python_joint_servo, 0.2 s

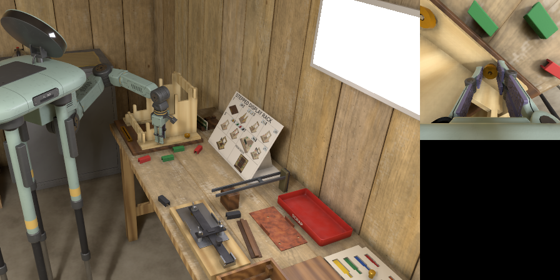R joints -12 107 86 115 79 92 -14, 553 -305 61, 12 7 -99, -99 -2 -12, 28. Torso joints 610. Base. Camera -982 -1281 1051, 80 37 -48, 44 -90 4
arm.servo_j([-0.210, 1.866, 1.500, 1.999, 1.374, 1.605, -0.244])
arm.gripper.move(0.028)
torso.move(0.610)
base.move(0.000, 0.000, 0.000)

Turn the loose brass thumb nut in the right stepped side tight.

arm.servo_j([-0.212, 1.834, 1.479, 2.002, 1.396, 1.633, 0.227])
arm.gripper.move(0.024)
